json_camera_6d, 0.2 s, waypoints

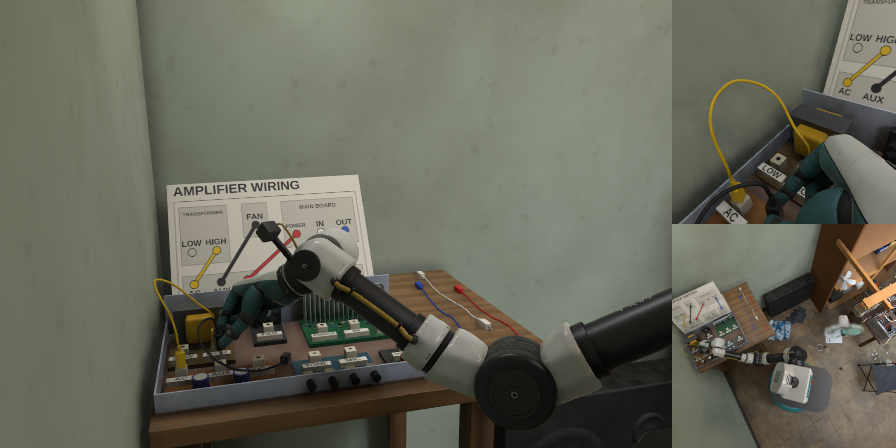R -179 179 884, -54 83 -18, -55 -19 81, 2, tips 16 34 124, 16 57 126, 7 45 63, -10 43 56, -22 42 51. Base. Camera 440, -2 -97 -22
{"arm": {"position": [-0.179, 0.179, 0.884], "rotation": [-0.639, -0.534, -0.553, -0.550, -0.185, 0.814], "gripper": 0.002, "thumb": [0.016, 0.034, 0.124], "index": [0.016, 0.057, 0.126], "middle": [0.007, 0.045, 0.063], "ring": [-0.010, 0.043, 0.056], "little": [-0.022, 0.042, 0.051]}, "base": [0.000, 0.000, 0.000]}

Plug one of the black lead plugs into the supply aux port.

{"arm": {"position": [-0.177, 0.189, 0.884], "rotation": [-0.577, -0.557, -0.597, -0.543, -0.284, 0.790], "gripper": 0.000, "thumb": [0.018, 0.045, 0.121], "index": [0.018, 0.045, 0.122], "middle": [0.007, 0.045, 0.063], "ring": [-0.010, 0.042, 0.056], "little": [-0.021, 0.041, 0.052]}, "base": [0.000, 0.000, 0.000]}
